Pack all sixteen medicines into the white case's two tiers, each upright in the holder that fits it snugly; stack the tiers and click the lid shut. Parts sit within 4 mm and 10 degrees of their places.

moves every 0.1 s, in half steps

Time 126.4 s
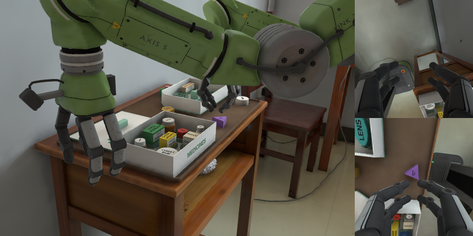C522 R530580481502600495593496464016t518484645i518515645m482515645r482485645e600532467 L465565374500600500435500576064t518540647i518460647m482460646r482540646e539524378

R531526538511492507500t500497502i500504502m500505502r500495502
R521526522508494504500m500505502
R510518511
hold
Rt500499500
hold
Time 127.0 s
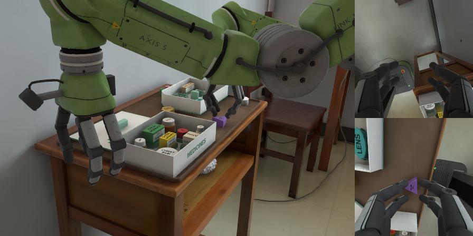C522 R533585486500600500594500467022t518481647i518519647m482519647r482481647e606534465 L465565374500600500435500576064t518540647i518460647m482460646r482540646e539524378

hold
hold
hold
R502500499
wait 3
R502510499
R502520499
R502522499
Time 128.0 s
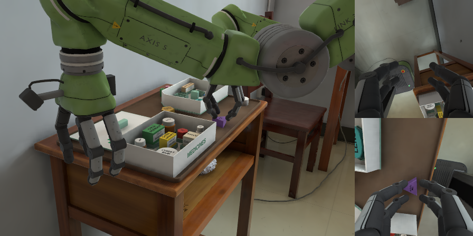C522 R533587486500600500594500467022t518481647i518519647m482519647r482481647e606535465 L465565374500600500435500576064t518540647i518460647m482460646r482540646e539524378

R502518499
R502512499
R503508501t500504500i500497500m500497500r500503500
R503504501t500506500i500495500m500495500r500505500
Ri500495500m500495500r500506500
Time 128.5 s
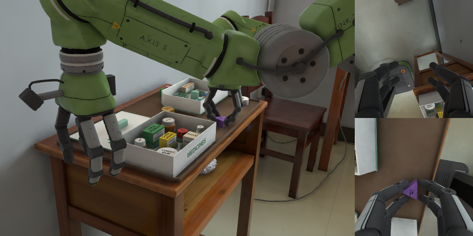C522 R533590486500600500594500467017t518484647i518517647m482517647r482483647e607536465 L465565374500600500435500576064t518540647i518460647m482460646r482540646e539524378

Rt500503499i500496499m500496499r500504499
R502496499t500507497i500490496m500489496r500511496
R501482502t500501500i500499500m500499500r500501500
R496466508m500499500r500501500
R487452522501502502500t500504499i500494498m500494498r500506498
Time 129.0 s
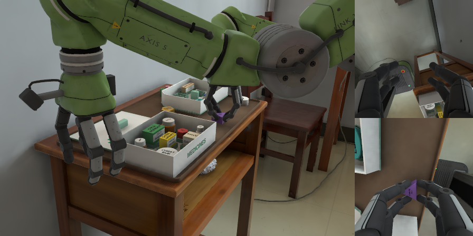C522 R533587487500600500594500467011t519487647i518513646m482513646r482487647e606535465 L465565374500600500435500576064t518540647i518460647m482460646r482540646e539524378

R473444537501506502500t500509496i500488495m500488495r500512495
R458446560501508502500t500506497i500491496m500491496r500509496
R444454580501510504500t500503498i500495498m500495498r500506498
R434468592501510504500i500497499m500497499r500504499
R429480598503512503500i500496498m500496498r500505498
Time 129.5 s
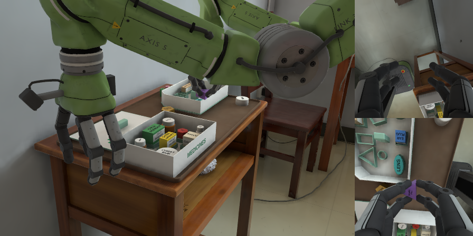C522 R522575502497600500592503461007t519488646i518512646m482511646r482488646e589530473 L465565374500600500435500576064t518540647i518460647m482460646r482540646e539524378

R430496600504512505500t499505498i500493497m500492497r500508496
R434510594504512505500t499506498i500491496m500491496r500510496
R444524580504510505500t499507498i500489496m500489496r500511496
R458534560502508506500t500507497i500488495m500488495r500512495
R475538537i500489496m500489495r500511495
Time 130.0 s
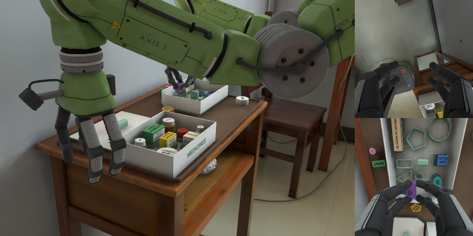C522 R504577526495600502588505452006t519489646i518511645m482511645r482489646e572526486 L465565374500600500435500576064t518540647i518460647m482460646r482540646e539524378

R487536517503502503500t499505498i500492497m500491497r500509496
R496522506t499504498i500493497m500493497r500507497
Ri500494498m500494498
Rt499504499r500506498
Rm500493497r500508497
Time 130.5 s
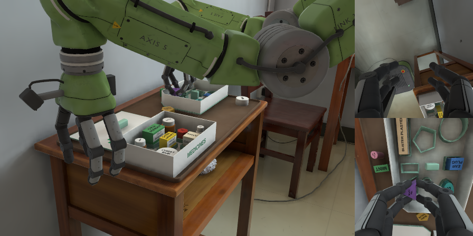C522 R501583530494600504587507451007t519489646i518511645m482511646r482489646e570527488 L465565374500600500435500576064t518540647i518460647m482460646r482540646e539524378

R502502499t499505498i500492497m500492497
R504510499t500504498i500494497m500494497r500507497
R506518498503500501500t500502498i500496498m500496498r500505498
R504518499t500502499i500497499m500497499r500504499
R501512497
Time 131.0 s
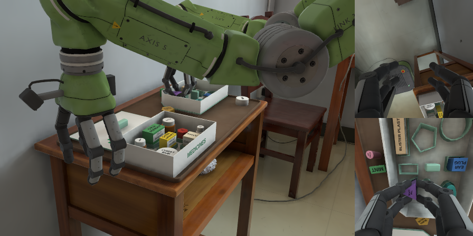C522 R501587530494600505587508451007t519488645i518512645m482512646r482488646e571528487 L465565374500600500435500576064t518540647i518460647m482460646r482540646e539524378

R502506499t499500500i500499500m500499500r500501499
Rt499496500i500504500m500504500r500497500
Rt499493501i500507501m500507501r500493501
Rt500493501i500507501m500507501r500493501
hold
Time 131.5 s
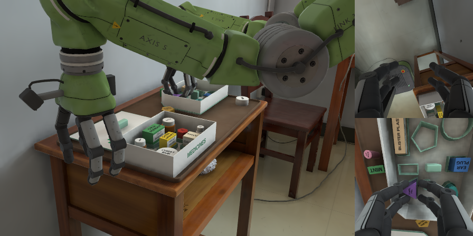C522 R501587530493600505587508451020t518482646i518517646m482518647r482483647e571528487 L465565374500600500435500576064t518540647i518460647m482460646r482540646e539524378

Rt500499500m500502500r500498500
hold
hold
R501484497501500497500
R499468492503498497500
R494454479507496495500
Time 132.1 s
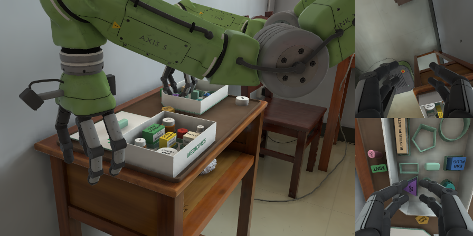C522 R501585530494600505587508451023t518481646i518519647m482519647r482481647e571527486 L465565374500600500435500576064t518540647i518460647m482460646r482540646e539524378

R491448463512494491500t500497500i500503500m500503500r500497500
R482452438520490486500t500491500i500509500m500508500r500491500
R474466418527488480500t500491500i500509500m500509500r500490500
R472496419526488478500i500507500m500507500r500493500
R477524430523490481500
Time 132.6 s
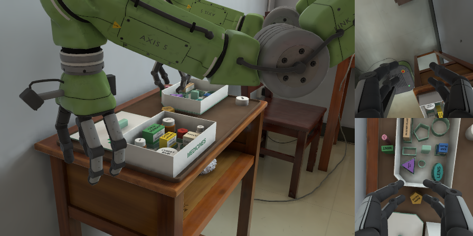C522 R496575513507597525592503461040t518472646i518528647m482528647r482472647e565524477 L465565374500600500435500576064t518540647i518460647m482460646r482540646e539524378

R488542455515492488500t500499500
R497542480504496494500
R502526495
hold
R503500501501500502500
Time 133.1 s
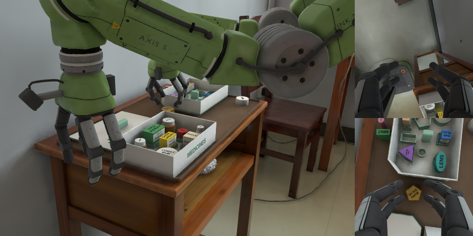C522 R494583507513594532593500464043t518471647i518529647m482529647r482471647e562525473 L465565374500600500435500576064t518540647i518460647m482460646r482540646e539524378

hold
R502498499
R502500499
R501510502
R501518504
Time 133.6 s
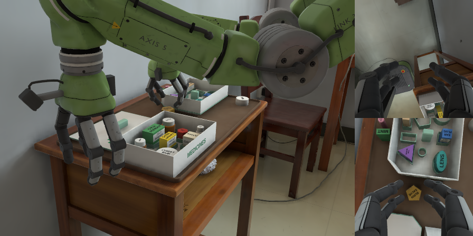C522 R494584507512594532593500464043t518471647i518529647m482529647r482471647e562525473 L465565374500600500435500576064t518540647i518460647m482460646r482540646e539524378

R501520504
R503518501
R504512501
R502506499t500503500i500497500m500497500r500503500
R502504499t500505500i500495500m500495500r500505500
